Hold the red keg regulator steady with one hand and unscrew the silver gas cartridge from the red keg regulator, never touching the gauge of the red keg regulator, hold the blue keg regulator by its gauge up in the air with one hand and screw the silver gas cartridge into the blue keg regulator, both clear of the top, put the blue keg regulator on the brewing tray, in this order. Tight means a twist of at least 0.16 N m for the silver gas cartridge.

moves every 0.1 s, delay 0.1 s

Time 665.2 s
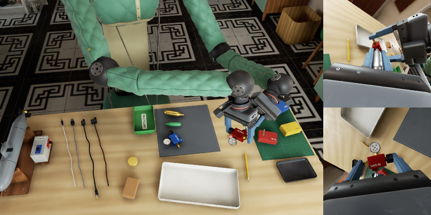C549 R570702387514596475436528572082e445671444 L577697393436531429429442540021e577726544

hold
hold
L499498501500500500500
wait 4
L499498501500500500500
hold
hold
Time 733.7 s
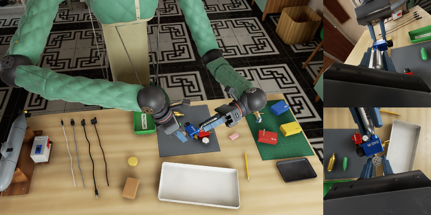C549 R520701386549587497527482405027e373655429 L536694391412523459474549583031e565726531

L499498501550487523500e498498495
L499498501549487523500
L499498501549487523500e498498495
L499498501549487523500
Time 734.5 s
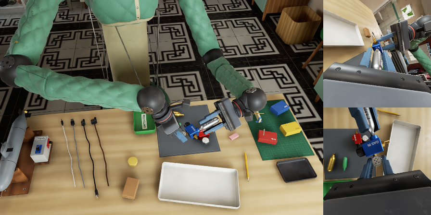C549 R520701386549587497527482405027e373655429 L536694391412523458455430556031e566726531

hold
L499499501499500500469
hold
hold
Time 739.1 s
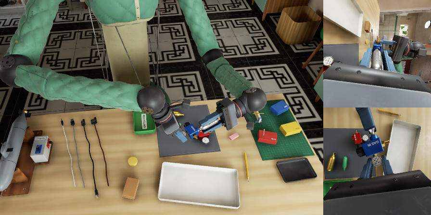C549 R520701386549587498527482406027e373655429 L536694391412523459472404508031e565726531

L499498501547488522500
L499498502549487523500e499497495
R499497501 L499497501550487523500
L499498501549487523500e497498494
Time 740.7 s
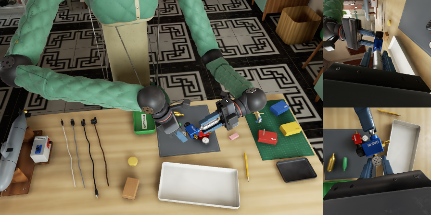C549 R520701386549587497527482405027e373655429 L536694391412523459524597502031e565726531

L499498500549487523500e498498494
L499499500549487523500
L499499501549487523500e498498494
L500498501550487523500
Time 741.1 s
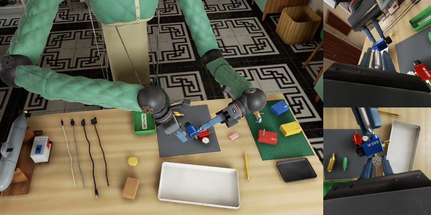C549 R520701386549587497527482405027e373655429 L536694391412523459487572568031e565726531

L499498501549487523500e498498494
L499498501549487523500
L499498501549488523500e498498494
L499498501549488523500
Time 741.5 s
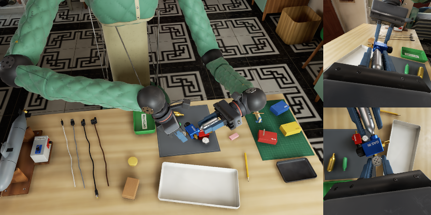C549 R520701386549587497527482405027e373655429 L536694391412523458458501591031e565726531

L499498501550487523500e498498494
L499498501545488521500
L499498501529492514500
L499498501511497505500
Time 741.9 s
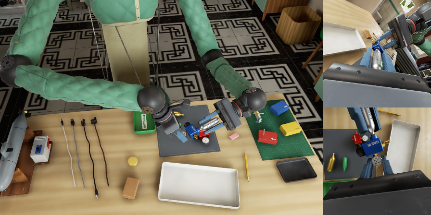C549 R520701386549587497527482405027e373655429 L536694391412523459455433559031e565726531

hold
hold
L499499501500500500469
hold
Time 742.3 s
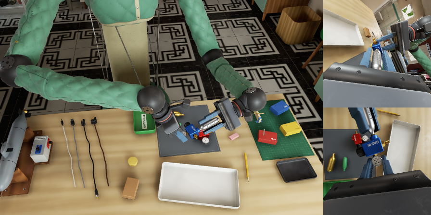C549 R520701386549587497527482405027e373655429 L536694391412523459455430556031e565726531

hold
hold
L499498501496501498500
L499498501480506491500
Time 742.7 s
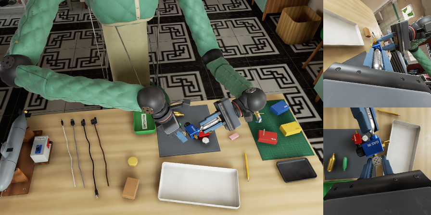C549 R520701386549587497527482405027e373655429 L536694391412523459455431556021e565726531

L499498501462510482500e497498493
L499498501453512478500
L499498501451513477500e497498494
L499498501450513477500
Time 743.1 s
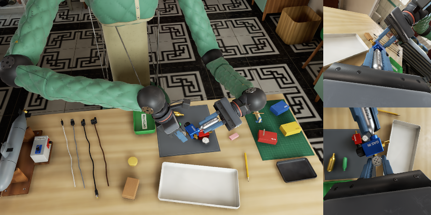C549 R520701386549587497527482405027e373655429 L536694391412523458454484588021e565726531

L499498501451513477500e497498494
L499498501450513477500
L499498501451513477500
R499498501 L499498501450514477500e498498493
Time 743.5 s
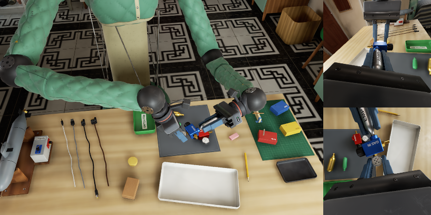C549 R520700386549587497527482405027e373655429 L536694391412523458479559578021e565726531

L499498501451514477500
L499498501451513477500e497498494
L499498501450513477500
L499498501451513477500e498498494
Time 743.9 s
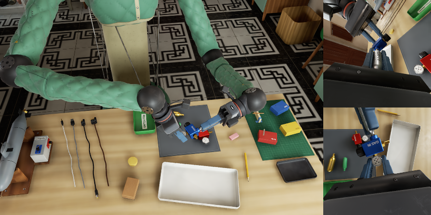C549 R520700386549587497526482405027e373655429 L536694391412523458517597518021e565726531

L499498501451514477500
L499499501450514476500e498498493
L499499501451513477500
L499499502451513477500e498498494
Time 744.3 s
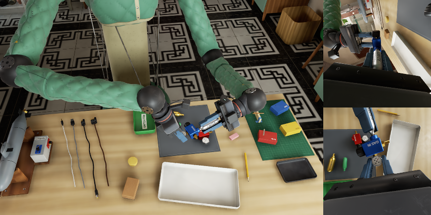C549 R520701386549587497526482405027e373655429 L536694391412523458544572447021e565727531

L499498502451513477500
L499498501451513476500e499497493
L499498501450514476500
L499499501451513476500e499497493
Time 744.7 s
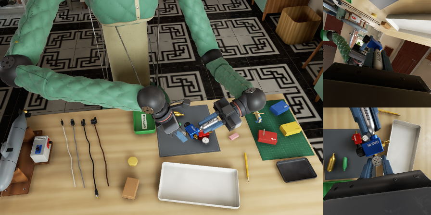C549 R520701386549587497526482405027e373655429 L536694391412523458543502410021e565726530

L499499501451513476500
L499499501451513476500e498497494
L499498501451513476500
L499498501452513477500e499497494
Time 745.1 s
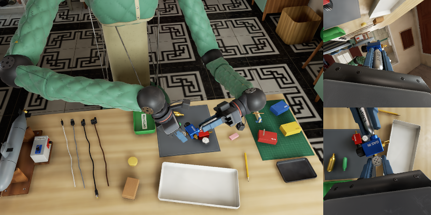C549 R520701386549587497526482405027e373655429 L535694391412523458515429431021e565726531

L499499501451513477500
L499499501450513476500e498498494
L499498501455512478500
L499498501470508485500
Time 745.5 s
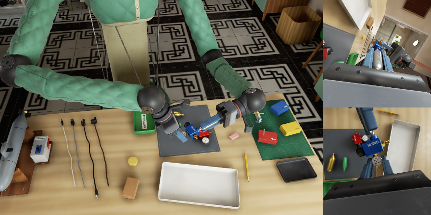C549 R520701386549587497526482405027e373655429 L535694391412523459477403495021e565726531

hold
hold
L499498501500500500500
L499498501500500500510
hold
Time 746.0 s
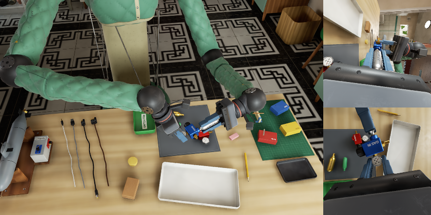C549 R520700386549587497527482405027e373655429 L535694391412523459469406513021e565726531

hold
hold
L500499500503499501500
L500499500519495509500e497498493
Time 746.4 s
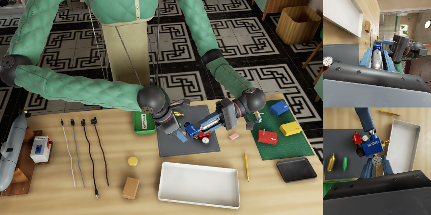C549 R520701386549587497527482405027e373655429 L535694391412523459470405511031e565726531

L499498501537491517500
L498498501545488521500e497498494
L499498501546488522500
L499498501547488522500e498498494
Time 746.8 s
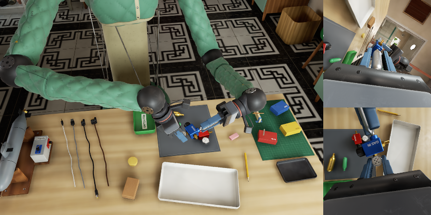C549 R520700386549587497527482405027e373655429 L535694391412523459500412452031e565726530

L500498501548487522500
L499498501547487522500e498499495
L499498501547488522500
L499498501546488522500e498498494
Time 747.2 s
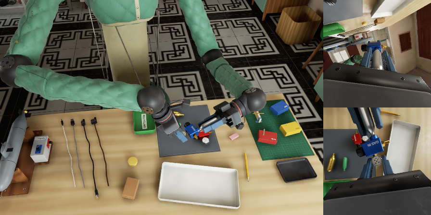C549 R520701386549587497527482405027e373655429 L535694391412523459533469411031e565726530

L499498501547487522500
L499499501547487522500e497498495
L499498501548488523500
L499498501547488522500e498498494
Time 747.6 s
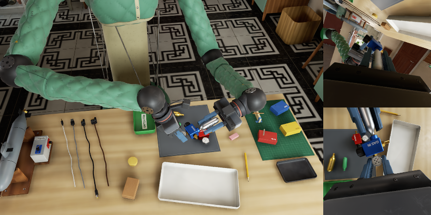C549 R520700386549587497527482405027e373655429 L535694391412523459547543423031e565726530

L499499501548487522500
L499498501546488522500e498498495
L499498501547488522500
L499498501548488522500e498498494
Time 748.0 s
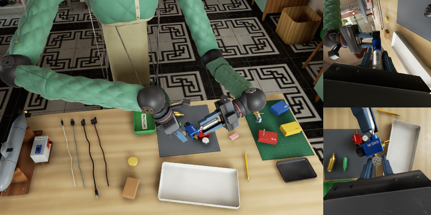C549 R520700386549587497527482405027e373655429 L535694391412523459533592481031e565726530

L500499501547487522500
L499498501547488522500e498499494
L499498501548488522500
L499498500548488522500e498497494
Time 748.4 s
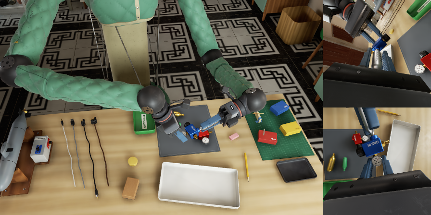C549 R520701386549587497527482405027e373655429 L535694391412523459499586550031e565726530

L499498501544488520500
L499498501527493513500
L499499501510497505500
hold
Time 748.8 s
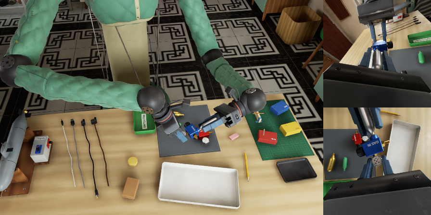C549 R520701386549587497527482405027e373655429 L535694391412523459477556579031e565726531

L499498501
L499498501500500500469
hold
hold
hold
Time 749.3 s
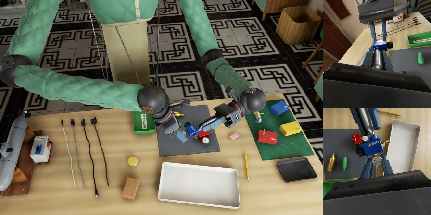C549 R520701386549587497527482405027e373655429 L535694391412523459477556580021e565726531

L499498501497501498500
L499498501481505491500e497498493
L499498501464509483500
L499498501456512479500e498498494
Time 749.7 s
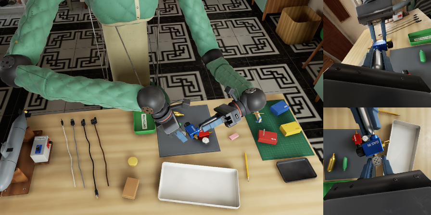C549 R520701386549587497526482405027e373655429 L535694391412523459486571569021e565726531

L499498501454512478500
L499498501453512478500e498498494
L499498501453512478500
L499498501454512478500e498497494
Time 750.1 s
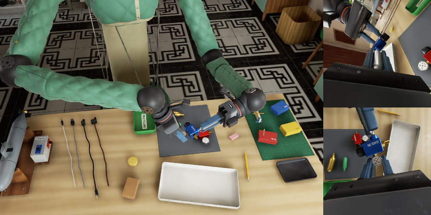C549 R520700386549587497527482405027e373655429 L535694391412523458522597508021e565726531

L499498501454512478500
L499499501454513478500e498498493
L499499501454513479500
L499498501453513478500
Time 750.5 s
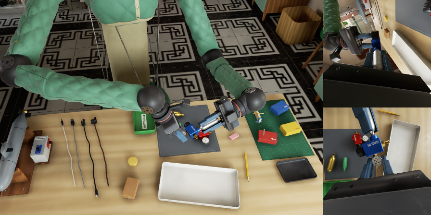C549 R520701386549587497526482405027e373655429 L535694391412523459545569443021e565726530

L499498501454512478500e498497494
L499498501455512479500
L499499501457512480500
L499498501472508487500e498498493
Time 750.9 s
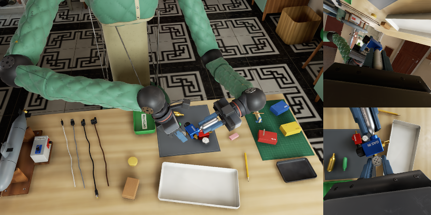C549 R520700386549587497526482405027e373655429 L535694391412523458543503410021e565726531

hold
L499498501
hold
L499498501498501499500
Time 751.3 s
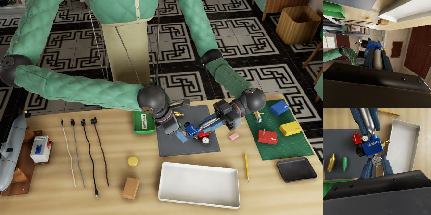C549 R520701386549587497526482405027e373655429 L535694391412523458539484409021e564726530

R499498501500499499500 L499498501490503495500
L499498501481505491500
L499498501477507489500
L500498501477507489500e497498493
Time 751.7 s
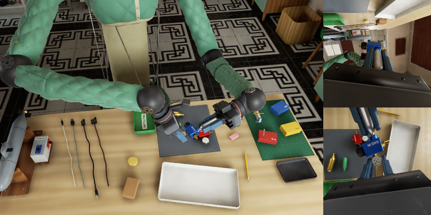C549 R520701386550587497526482405027e373655429 L535694391412523458530460414021e565726531

L499499501478506490500
L499499501479506490500
R499497502501499500500 L499498501480506490500
R499497502 L499498501480506491500
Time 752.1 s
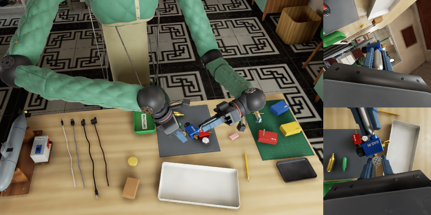C549 R520701386550587497526481405027e373655429 L535694391412523458516432429021e565726530

L499498501481506491500
L499498501484505492500e497497494
L499498501489503495500
hold
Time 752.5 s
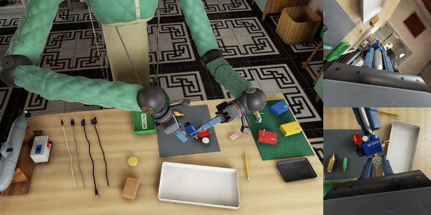C549 R520700386550587497526481405027e373655429 L535694391412523458505417444022e564726530

L499499501
hold
R499498501502499500500 L499498501499501499524
L499498501
hold
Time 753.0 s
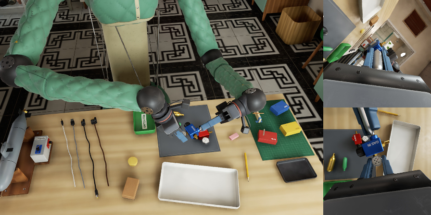C549 R520701386550587498527482405027e373655429 L535694391412523459504417445030e564726530

hold
L501498502
L508496505
R499498501499501500500 L516494509
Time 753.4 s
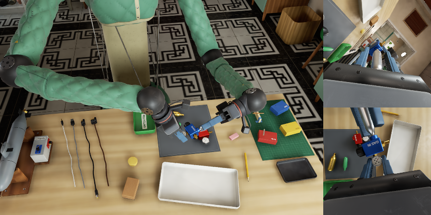C549 R520701386550587499527483405027e373655429 L537694391412523459504416446045e565726531

L523492512
L528491515e513496504
L530489517e513496505
R499498500 L532488519e515494506
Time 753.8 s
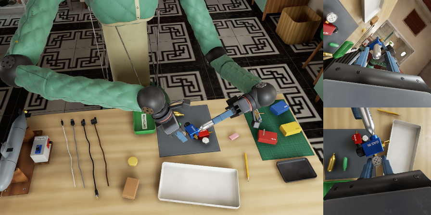C549 R520701386549587498527482405027e373655429 L548691397412523459504416446045e571725535

R498501493501503501500 L530487520e516494507
R498505485502506504500 L526487521e515495508
R498508478503508506500 L520487521500500500500e512496508
R498508475504509506500 L518486521e511496508
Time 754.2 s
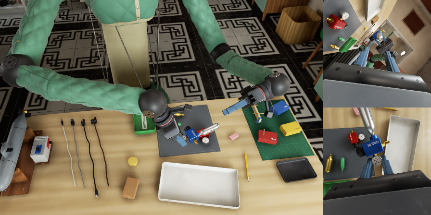C549 R520703380544590497521486403027e377654428 L560686406412523459504416446045e578724541

R497509475504509506500 L514488518e509497506
R496510474504509506500 L512488517e508497505
R497509476503509506500 L510489515e507497503
R497508477503509506500 L508492512
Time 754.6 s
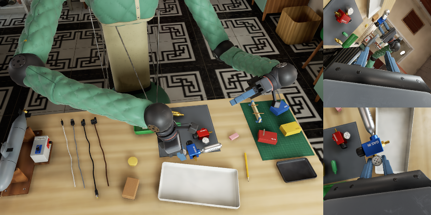C549 R519708369535594497508494401027e385652427 L566682413412523459504416445045e582723545

R498509479503508506500 L504494507
R498509479503507506500
R498512481502507505500
R497513483502507504500
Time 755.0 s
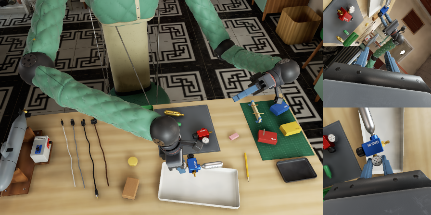C549 R519713360526597498497499400027e395651426 L568681414412523459504416446045e583723546

R497515487502505504500
R498515490501504503500
R499515494
R498515498500501500500
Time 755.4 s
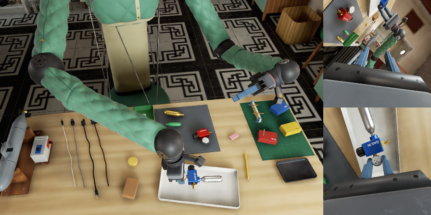C549 R518721355521598499491501400027e401652427 L568681414412523459504416446045e583723546

R499514501
R499513501
R499510501
R499509501
